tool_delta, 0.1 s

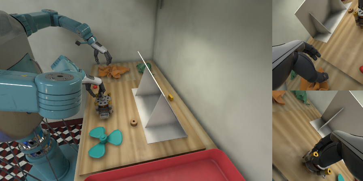R -207 436 547, -1 100 1, 92 0 38, 10, tips 17 33 124, 24 59 125, 6 57 124. L -222 380 826, 0 100 0, -98 0 20, 53, tips 15 -13 124, 24 -80 125, 6 -81 125. Base. Camera 547, 0 60 80, 100 -1 0

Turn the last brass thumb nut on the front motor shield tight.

R499501500499499546490t501512497i499494498m500496499 L500500500500500500499t500500500i500500500m500501500 B500500500
